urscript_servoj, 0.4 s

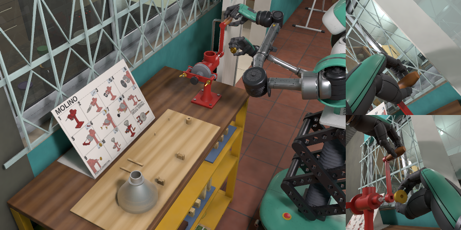R joints 17 11 -6 99 123 -41 -55, 547 -59 182, 29 96 -6, 55 -11 83, 24, tips 15 26 124, 23 66 125, 6 64 125, -10 43 56, -22 42 51. L joints 82 11 -64 107 -10 -95 58, 580 -34 339, 77 14 -62, -63 3 -78, 22, tips 16 -27 124, 24 -63 125, 7 -63 125, -10 -43 56, -22 -42 51. Torso joints 238. Base. Camera 17 1468 1024, 39 -68 -62, -87 -50 0
servoj([0.3018, 0.1891, -0.0962, 1.7311, 2.1447, -0.7208, -0.9600]) # right
rq_move(192) # right
set_thumb([0.015, 0.026, 0.124]) # right
set_index([0.023, 0.066, 0.125]) # right
set_middle([0.006, 0.064, 0.125]) # right
set_ring([-0.010, 0.043, 0.056]) # right
set_little([-0.022, 0.042, 0.051]) # right
servoj([1.4310, 0.2002, -1.1138, 1.8683, -0.1742, -1.6653, 1.0071]) # left
rq_move(197) # left
set_thumb([0.016, -0.027, 0.124]) # left
set_index([0.024, -0.063, 0.125]) # left
set_middle([0.007, -0.063, 0.125]) # left
set_ring([-0.010, -0.043, 0.056]) # left
set_little([-0.022, -0.042, 0.051]) # left
set_torso([0.238])
set_base([0.000, 0.000, 0.0000])

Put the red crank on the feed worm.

servoj([0.3184, 0.1531, -0.1156, 1.6631, 2.2306, -0.7480, -1.0358]) # right
rq_move(231) # right
set_thumb([0.017, 0.045, 0.119]) # right
set_index([0.022, 0.054, 0.122]) # right
set_middle([0.006, 0.057, 0.122]) # right
set_ring([-0.010, 0.042, 0.056]) # right
set_little([-0.021, 0.041, 0.052]) # right
servoj([1.4322, 0.1994, -1.1139, 1.8692, -0.1743, -1.6666, 1.0051]) # left
rq_move(235) # left
set_thumb([0.017, -0.057, 0.112]) # left
set_index([0.022, -0.049, 0.120]) # left
set_middle([0.005, -0.051, 0.119]) # left
set_ring([-0.011, -0.042, 0.056]) # left
set_little([-0.021, -0.041, 0.052]) # left
set_base([0.000, 0.000, 0.0001])
